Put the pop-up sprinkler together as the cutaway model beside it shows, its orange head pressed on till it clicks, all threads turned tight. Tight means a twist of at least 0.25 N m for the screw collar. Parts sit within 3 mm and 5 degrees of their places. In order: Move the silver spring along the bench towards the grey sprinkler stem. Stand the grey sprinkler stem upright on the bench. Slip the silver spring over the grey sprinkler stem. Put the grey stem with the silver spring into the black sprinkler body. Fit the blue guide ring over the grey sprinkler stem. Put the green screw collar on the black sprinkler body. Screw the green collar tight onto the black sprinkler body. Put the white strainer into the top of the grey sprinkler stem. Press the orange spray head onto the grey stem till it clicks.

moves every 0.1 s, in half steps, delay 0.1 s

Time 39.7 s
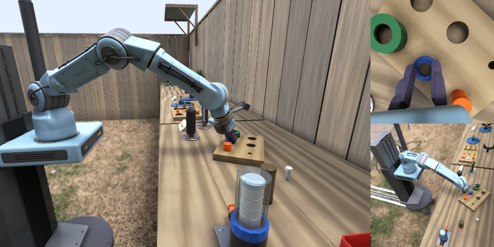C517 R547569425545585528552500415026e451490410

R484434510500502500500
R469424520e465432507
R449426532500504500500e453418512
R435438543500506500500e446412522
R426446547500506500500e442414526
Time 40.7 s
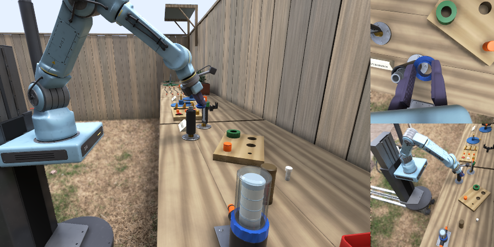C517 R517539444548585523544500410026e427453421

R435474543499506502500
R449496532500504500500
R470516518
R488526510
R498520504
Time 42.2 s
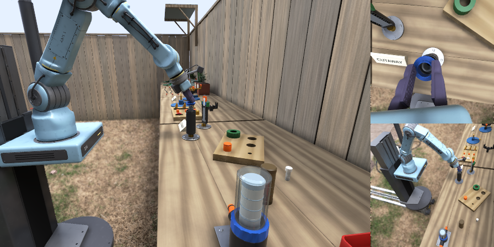C517 R510540456550585518540496408026e421446435

R500524500
R501520498498500499500
R503514495
R502510496
R501508498
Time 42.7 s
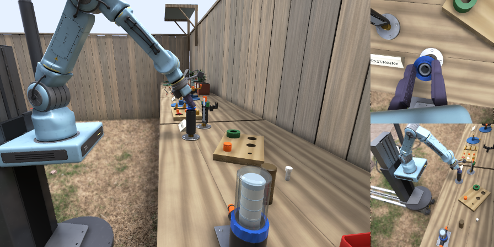C517 R510545455550585517540495408026e424448435

R498506504
R496504507
R498504504504500502500
R501506498509500505500
hold
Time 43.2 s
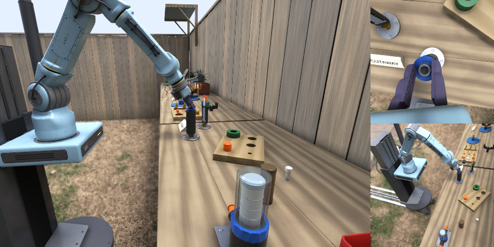C517 R510546456549585519540497408026e425448435

R501502498504500502500
hold
hold
hold
R500502500
R500504500
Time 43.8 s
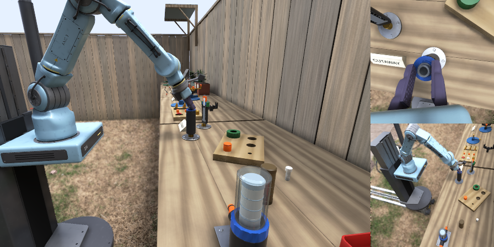C517 R510547456548585521540500408026e425449432

R500502500500500500511
hold
hold
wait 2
R501500498
R502500496
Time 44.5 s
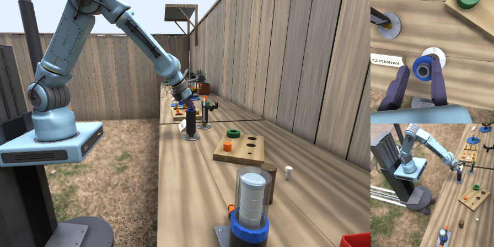C517 R510547456548585521540500408037e426450432

hold
hold
hold
R500480500
R505464498500500500505
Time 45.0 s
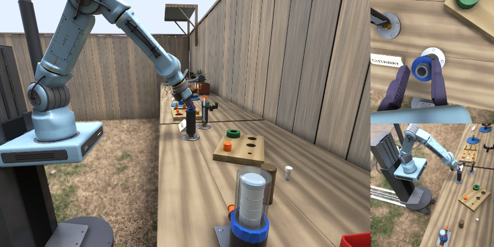C517 R510547455548585521540500408037e426450431

R525474490
R551500479500502500511
R574522471500504500500
R583534466501506498508
R585542465501506498500
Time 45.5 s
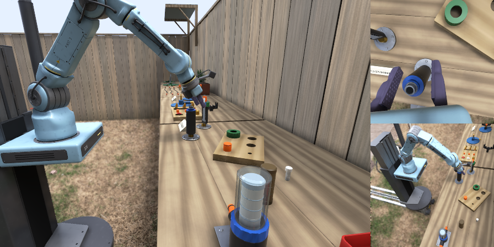C517 R522545450549585520538500408051e430453431

R586542464500504500508
R585540465498504499500
R585542465499506497506
R581542470e555582490
R571540471501504498500e547580488
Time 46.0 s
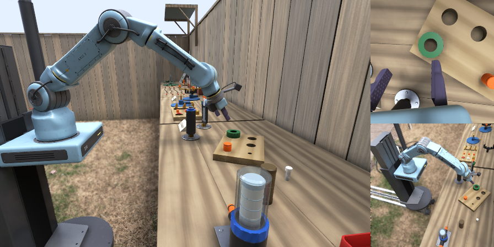C517 R546556441550585518534500406069e447472429

R546536481
R520532492
R505518498
hold
hold
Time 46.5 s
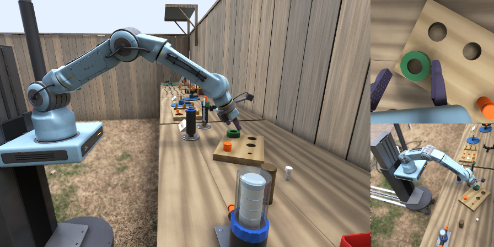C517 R554564437551584518532500405069e455486427

hold
R500512504
R501524507500500500497
R503528508
R501524507
R499522506
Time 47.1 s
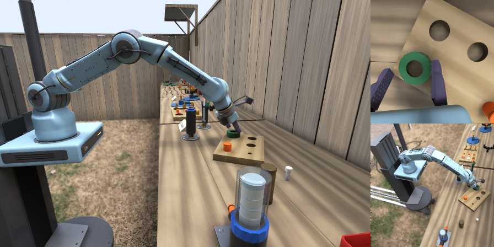C517 R554568438551584518532500405066e456488428

R498520504
R499512502
R500504500
hold
R501500498500500500482
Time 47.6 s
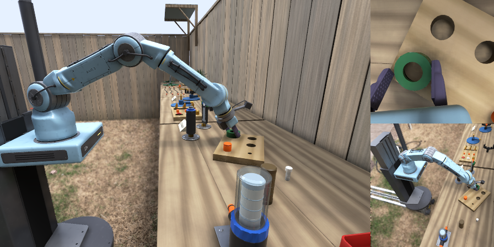C517 R554572439551584518532500405066e457490428

hold
R500500500
hold
hold
hold
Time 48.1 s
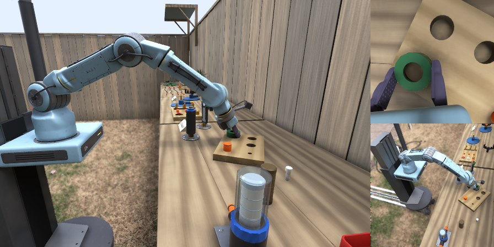C517 R554572439551584518532500405054e457490428

R500500500500500500490
hold
hold
hold
hold
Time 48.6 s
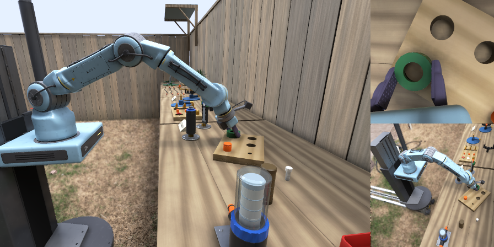C517 R554572439551584518532500405054e457490428

R500480500
R497456501
R487432504500498500500
R473422504500494500500
R453418507500490500500
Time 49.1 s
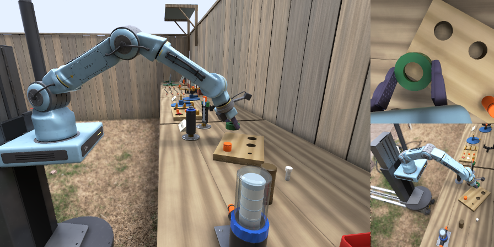C517 R552562440551584518534500406054e454484429

R438424511500484500500e447426477
R425440515499480502500e441430470
R413450516501480503500
R409456519502478501500
R407458519500476500500
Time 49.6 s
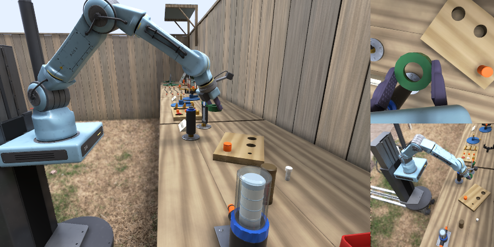C517 R533544444547584526548500412054e439464423

R408460518499478502500
R409464519501478503500
R423482514502482501500
R441502510500486500500e465486475
R467520508500490500500e489502478
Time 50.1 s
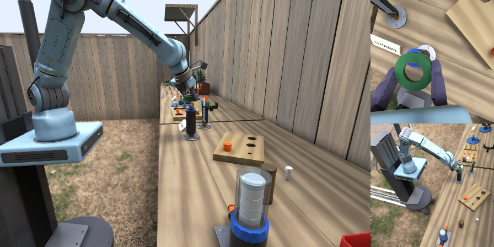C517 R509536448541584535565499424054e420450416

R487526503
R497520501
hold
hold
R500500500
R503502504
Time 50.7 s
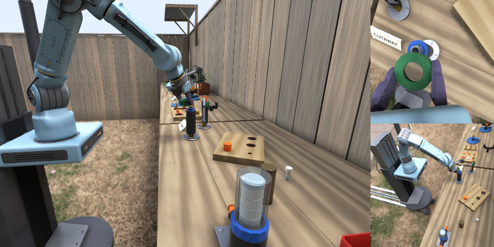C517 R507540449541584536566500425054e420451415

R517508515
R531516527
R526520527
R516518517
R508518506
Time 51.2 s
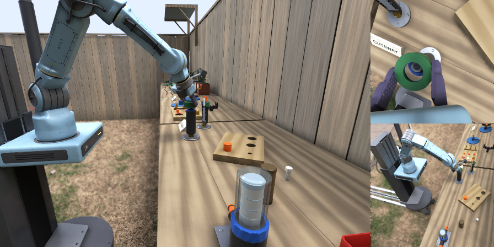C517 R512543454540584536567500425054e426454418

R504520502
R500520500
R498518499
hold
R499504502
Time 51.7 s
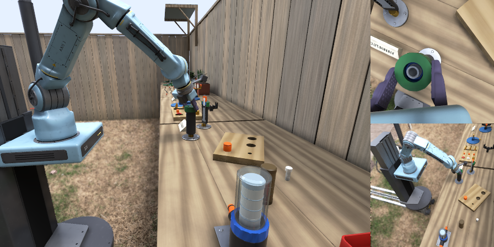C517 R512548454540584536566500425054e429457418

hold
hold
R500502500500508500500
R499502497500518500500
R497502496500526500500
R496502495500530500500
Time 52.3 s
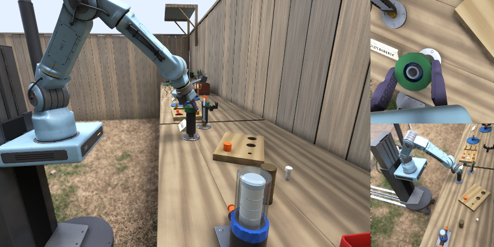C517 R512548454543584533562500421054e428455419

R496502495500530500500
R496502498500526500510
R498502499500516500500
hold
hold
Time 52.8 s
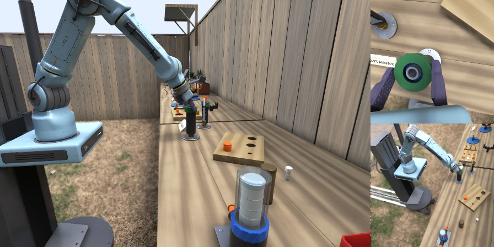C517 R511548452549584522542500409064e427451429

R500500500
R501492498
R502480496
R501472498501500498500
R496472503503500495500
R471484512504500493500
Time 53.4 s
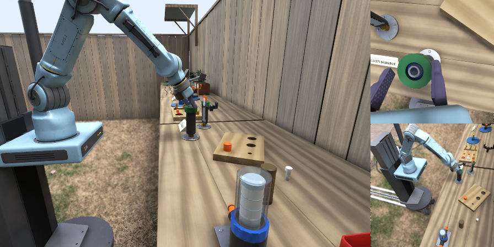C517 R511545452550584523542500409064e425450429

R446496522504500493500
R454508524
R478512520
R494510515
hold
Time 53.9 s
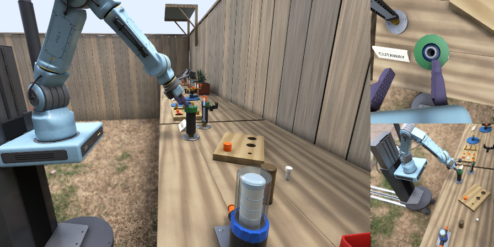C517 R503544457554581524541500409064e419446428

R499506502
hold
R500506504
R499506520
R500508536
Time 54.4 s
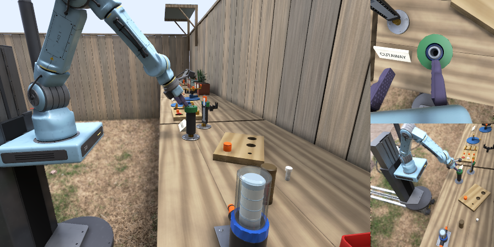C517 R502544458554581524541500409064e419446429

R514508543
R528508537
R543508522
R547508504
R544508484
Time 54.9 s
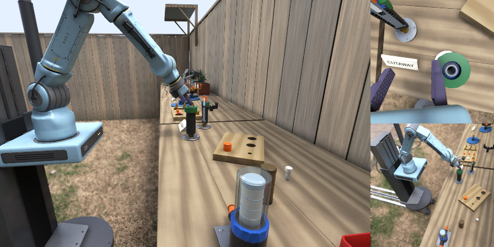C517 R509544466554581524541500409064e423447437

R532508469
R513508457
R494510450
R475510458
R459510470
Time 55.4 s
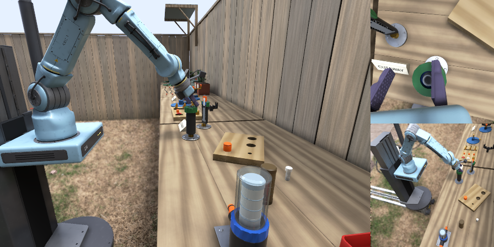C517 R513544457554580525542500409064e426450431

R452510489
R452508507
R463508524
R477508535
R496508543
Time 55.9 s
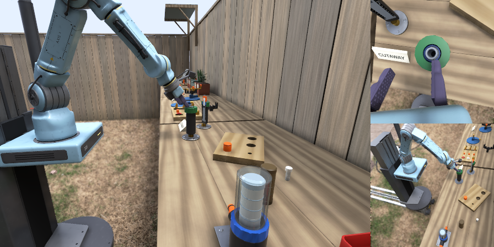C517 R503544458554580524541500409064e420446428

R513508545
R531508536
R543508522
R546508501e531522500
R542508484e529522483
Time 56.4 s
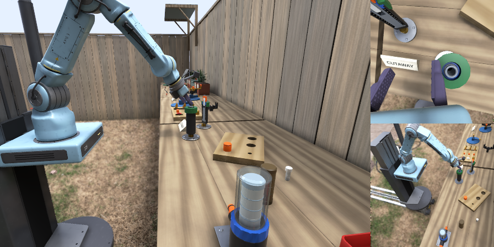C517 R509545466554581524541500409064e424447437

R530508468e518518473
R514508455e506512467
R493508453
R475508458
R458508472
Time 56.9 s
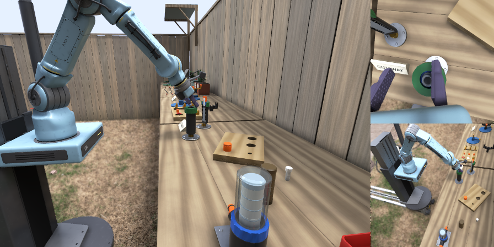C517 R513545457554580525542500409064e426450430

R450508488
R453508507
R463508524
R479508536
R495508545
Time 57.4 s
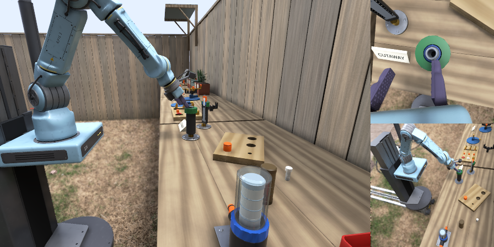C517 R503545458554580524541500409064e420447428

R514508543
R531508536
R544508520
R548508502
R540508483
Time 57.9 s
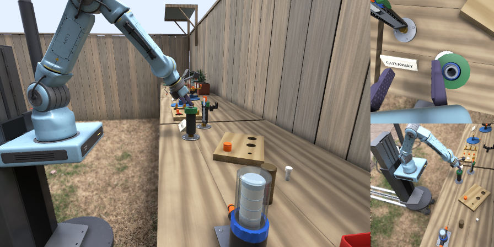C517 R509545466554581524541500409064e424448436

R530508468
R511508456
R493508452
R472508458
R457508471
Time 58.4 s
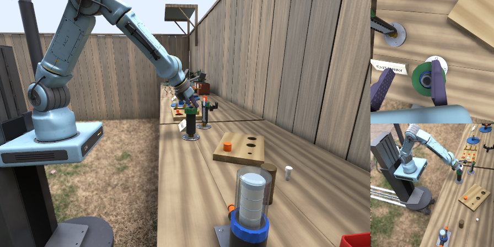C517 R513545457554580524542500409064e427451431

R451508490
R453508507
R464508526
R476508537
R498508544
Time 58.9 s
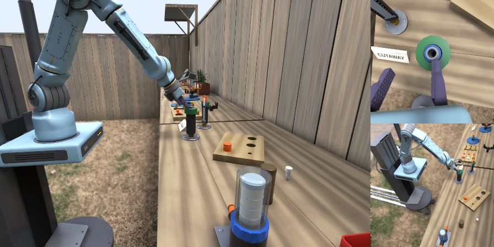C517 R502546458554580524541500409064e420447428

R516508544
R534508534
R544508520
R546508499
R541508481
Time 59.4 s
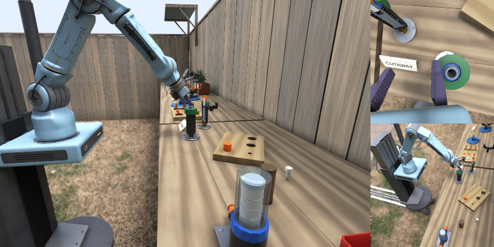C517 R509546466554581524541500409064e425448437

R529508465
R512508455
R488508453
R472508463
R475506478
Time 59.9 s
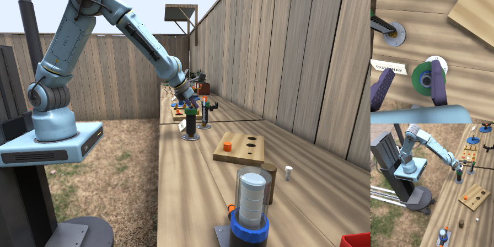C517 R512546457554580525542500409064e427451431

hold
hold
hold
R501500494
R503494490
R506492480
